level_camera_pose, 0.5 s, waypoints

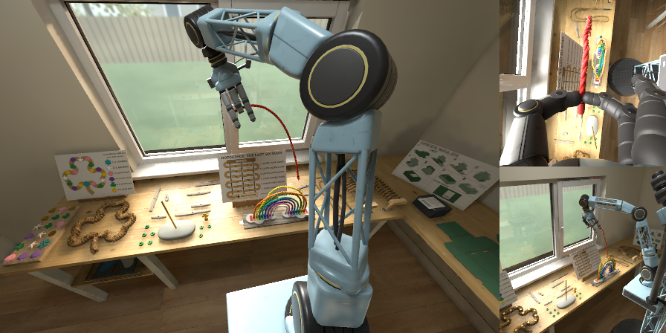R -38 261 670, 36 93 10, 19 3 -98, 0, tips 0 -13 157, 30 95 176, 0 10 161, -30 94 176. Base. Camera 905, 0 65 76, 100 0 0
R491565417536593510519503402000t500500500i500500500m500500500r500500500 B500500500

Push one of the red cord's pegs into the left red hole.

R491565417535593510519503402000t500516490m500474481r500501500
